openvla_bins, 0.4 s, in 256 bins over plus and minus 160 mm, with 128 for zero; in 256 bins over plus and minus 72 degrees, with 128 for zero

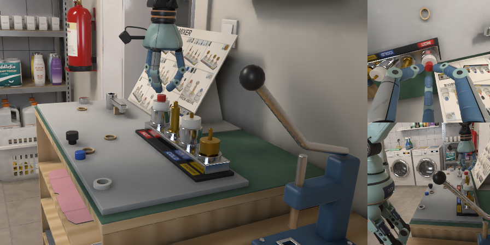R -54 -89 946, -4 96 29, 28 -26 92, 22, tips 0 -20 146, 16 9 146, -16 9 146. Base. Camera 325, 5 -96 -28

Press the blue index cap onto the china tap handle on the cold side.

106 134 104 128 128 128 54 128 127 129 130 129 129 126 129 129 128 128 128
